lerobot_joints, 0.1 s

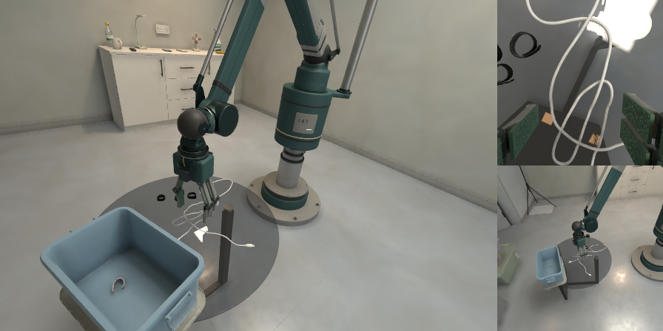R joints 31 60 149 0 90 -11, 798 -458 42, 0 0 -100, 34 94 0, 105. Torso joints 68. Camera 1388 -290 582, -86 0 -51, -6 99 10
{"j1.pos": 30.8, "j2.pos": 59.8, "j3.pos": 149.1, "j4.pos": 0.1, "j5.pos": 89.9, "j6.pos": -10.7, "grip.pos": 64, "t1.pos": 67.7}

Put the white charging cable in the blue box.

{"j1.pos": 30.8, "j2.pos": 60.7, "j3.pos": 149.6, "j4.pos": 0.1, "j5.pos": 89.9, "j6.pos": -10.6, "grip.pos": 64, "t1.pos": 67.8}
